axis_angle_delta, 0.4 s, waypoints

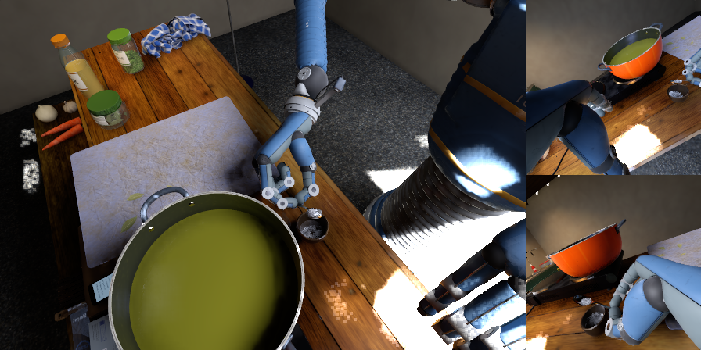R 757 -94 43, 16 82 -55, 99 -15 7, 0, tips 30 62 176, 34 85 178, 11 72 105, -18 68 93. L 643 213 189, 0 0 -100, -100 0 0, 154, tips 27 17 196, 37 -167 198, 7 -168 200, -22 -169 194. Camera 958 172 649, -24 -52 -82, -87 50 -6

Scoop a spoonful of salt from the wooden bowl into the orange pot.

right position: 0.5 -1.9 0.7; rotation: -1.00 -0.07 0.03 20.7; thumb: 0.1 0.3 -0.1; index: 0.1 -0.3 -0.2; middle: 0.0 0.0 0.1; ring: 0.0 -0.1 0.1
left position: 0.0 0.0 0.0; rotation: -0.71 -0.70 0.12 0.1
